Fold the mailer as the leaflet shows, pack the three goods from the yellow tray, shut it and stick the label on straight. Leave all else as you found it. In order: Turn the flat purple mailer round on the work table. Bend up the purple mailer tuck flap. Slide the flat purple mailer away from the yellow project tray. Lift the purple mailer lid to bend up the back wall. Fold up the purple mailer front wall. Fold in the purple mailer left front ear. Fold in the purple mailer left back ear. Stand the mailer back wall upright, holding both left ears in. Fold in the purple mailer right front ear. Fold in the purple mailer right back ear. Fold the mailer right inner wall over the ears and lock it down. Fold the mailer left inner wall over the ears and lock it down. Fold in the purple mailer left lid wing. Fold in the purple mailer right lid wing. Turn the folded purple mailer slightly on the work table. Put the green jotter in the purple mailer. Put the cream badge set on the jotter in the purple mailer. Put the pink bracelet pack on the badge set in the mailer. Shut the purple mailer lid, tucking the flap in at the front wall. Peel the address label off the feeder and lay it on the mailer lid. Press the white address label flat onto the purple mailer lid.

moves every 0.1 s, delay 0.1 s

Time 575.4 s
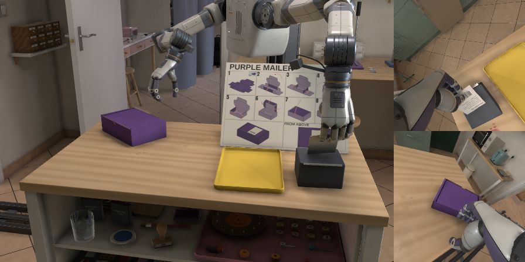C520 R468605636514599497412511453051t515514624i521580625m504580625r488581622l473583609e461565729 L580596505507587548511452587000t516458622i521448625m502450624r487452622l473442609e601518577

L502495503
L500500500500500500500
hold
hold
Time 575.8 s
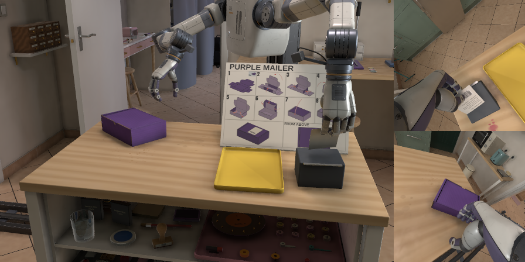C520 R468605636514599497412511453051t515514624i521580625m504580625r488581622l473583609e461565729 L581593506506588548511452587000t516458622i521448625m502450624r487453622l473442609e602512579

hold
hold
hold
L501501500
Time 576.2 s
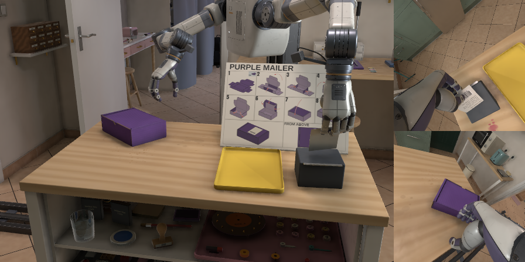C520 R468604636514599497412511453051t515514624i521580625m504580625r488581622l473583609e461565729 L581593506506588547511452587000t516458622i521448625m502450624r487453622l473442609e602512579

hold
Lt503470483
hold
hold
Le503502501
